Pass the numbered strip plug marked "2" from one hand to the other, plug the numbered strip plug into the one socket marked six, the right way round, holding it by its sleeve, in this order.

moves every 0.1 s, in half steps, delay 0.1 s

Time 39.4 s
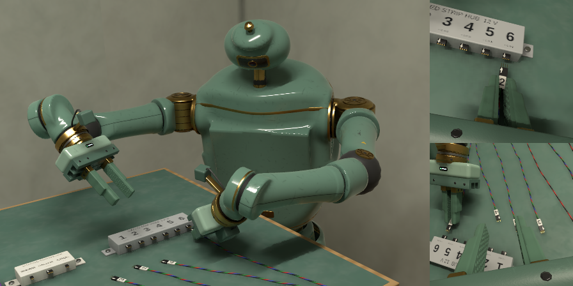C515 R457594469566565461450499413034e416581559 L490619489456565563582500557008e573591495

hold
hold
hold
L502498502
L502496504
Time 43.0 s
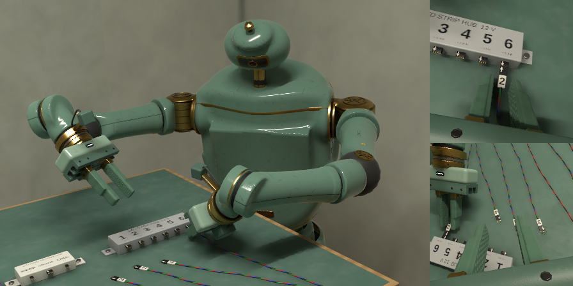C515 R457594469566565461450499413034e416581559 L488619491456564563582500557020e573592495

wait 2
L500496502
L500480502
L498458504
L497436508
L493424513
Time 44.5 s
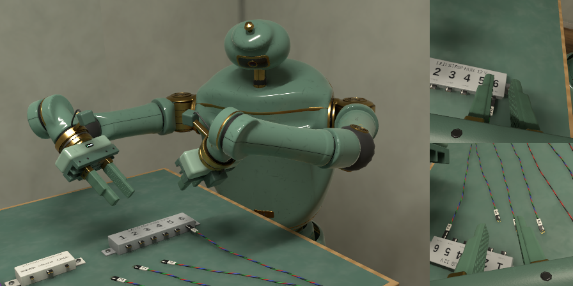C515 R457594469566565461450499413034e416581559 L485594495457565563582500557020e570578496

hold
hold
hold
hold
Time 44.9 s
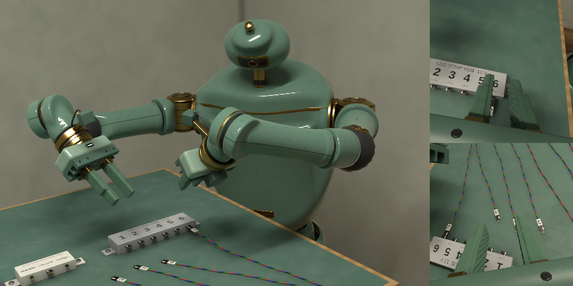C515 R457594469566565461450499413034e416581559 L485594495457565563582500557020e570578496

hold
hold
hold
hold
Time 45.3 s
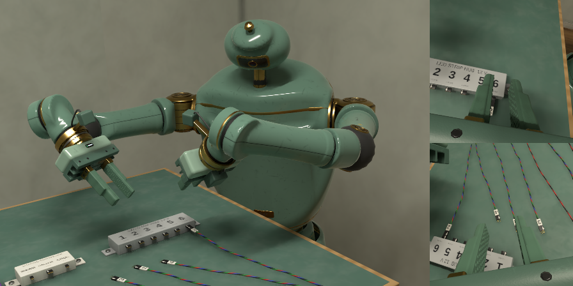C515 R457594469566565461450499413034e416581559 L485594495457565563582500557020e570578496

done
